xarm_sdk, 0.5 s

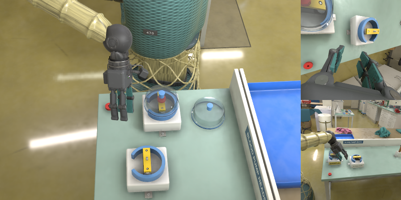R 684 15 150, 47 13 -87, 88 -8 46, 48. Camera 1302 242 1065, -59 -13 -80, -21 98 0
arm.set_servo_cartesian([684.0, 14.9, 149.8, 152.1, -8.8, 89.4])
arm.set_gripper_position(366)

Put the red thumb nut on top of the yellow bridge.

arm.set_servo_cartesian([610.1, -46.6, 103.6, 155.5, 9.5, 126.5])
